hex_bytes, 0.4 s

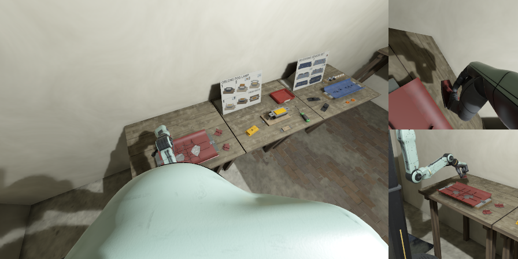R -202 807 463, 19 93 32, -58 -15 80, 0, tips 22 46 128, 25 63 131, 8 54 76, -14 51 67. Camera 929, 0 84 54, 100 0 0

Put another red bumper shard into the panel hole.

66A5BA8F49EB736D45FF0800800800800800800800800800800800800
